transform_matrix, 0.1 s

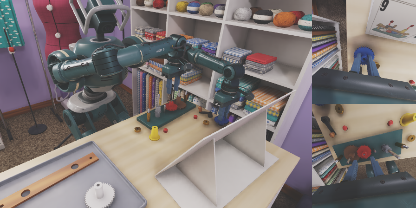R 414 79 124, 0 0 -100, -12 -99 0, 38. L 640 148 44, 1 -1 -100, -30 -95 0, 19. Base. Camera 843 -605 520, -52 69 -51, 78 62 4
right matrix: 0.992 -0.125 0.000 0.414 -0.125 -0.992 0.000 0.079 0.000 0.000 -1.000 0.124; gripper: 0.038
left matrix: 0.955 -0.298 0.006 0.640 -0.298 -0.955 -0.006 0.148 0.007 0.004 -1.000 0.044; gripper: 0.019
base: 0.000 0.000 0.000

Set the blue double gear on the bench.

right matrix: 0.992 -0.126 0.000 0.414 -0.126 -0.992 0.001 0.079 0.000 -0.001 -1.000 0.120
left matrix: 0.955 -0.298 0.004 0.640 -0.298 -0.955 -0.015 0.147 0.008 0.013 -1.000 0.040; gripper: 0.035
